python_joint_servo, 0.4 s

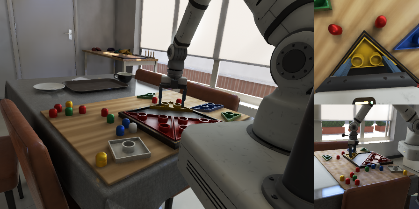R joints -4 44 105 0 31 24, 590 37 48, 0 0 -100, -35 -94 0, 92. Torso joints 484. Camera -200 398 321, 89 -33 -32, -32 -94 9
arm.servo_j([-0.070, 0.766, 1.824, -0.004, 0.549, 0.426])
arm.gripper.move(0.092)
torso.move(0.484)

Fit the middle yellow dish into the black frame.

arm.servo_j([-0.070, 0.767, 1.823, -0.006, 0.549, 0.428])
arm.gripper.move(0.107)
